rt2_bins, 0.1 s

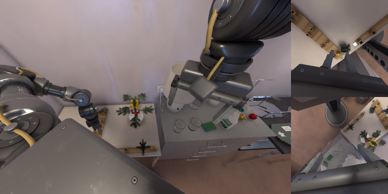R 317 -2 649, 0 0 -100, 0 100 0, 110. L 229 471 213, -5 3 -100, -43 -90 0, 35. Base. Camera 120 38 868, 59 32 -74, 48 -88 0

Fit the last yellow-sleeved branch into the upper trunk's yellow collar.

0 128 128 128 128 128 128 0 115 132 112 129 128 106 174 128 128 128
